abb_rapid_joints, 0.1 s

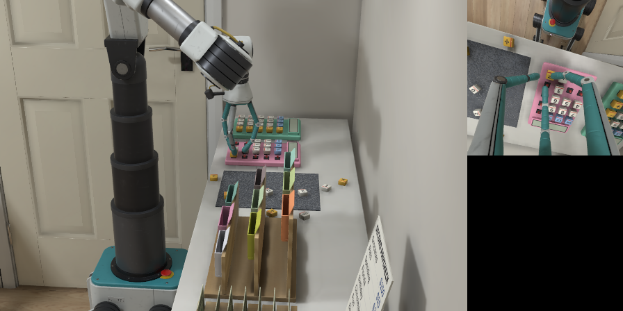R joints 60 31 -108 128 49 -84 29, 312 -27 50, -1 -3 -100, 25 97 -3, 28, tips 0 -20 200, 18 11 200, -18 10 200. Torso joints 488. Base. Camera 465 -1842 853, -8 91 -41, 100 9 0
MoveAbsJ [59.6,31.2,-108.2,128.1,49.0,-83.6,28.9], vmax, fine, tool0;
g_MoveTo 28.1;
Set_thumb [0.0,-20.2,199.8];
Set_index [18.1,10.5,200.0];
Set_middle [-17.5,10.3,199.8];
Set_torso [488.4];
Set_base [0.0,0.0,0.0];

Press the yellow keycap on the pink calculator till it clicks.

MoveAbsJ [58.9,32.6,-109.4,127.1,46.5,-80.5,27.8], vmax, fine, tool0;
Set_thumb [0.0,-20.5,199.4];
Set_index [18.8,10.3,199.9];
Set_middle [-18.1,10.1,199.8];
Set_base [0.1,-0.1,0.0];
